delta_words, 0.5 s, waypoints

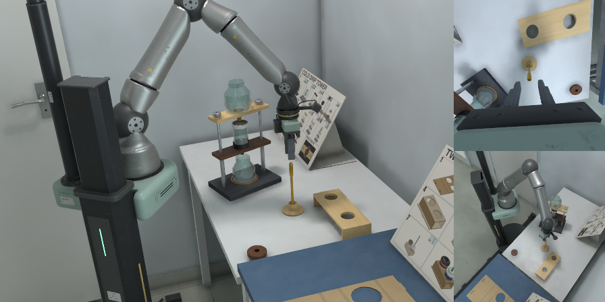R 130 744 1587, 0 100 0, 10 0 -100, 36. Base. Camera 954, -4 41 91, 100 9 0

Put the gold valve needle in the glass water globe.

R right 1 down 47 tipaway 0 B500500500
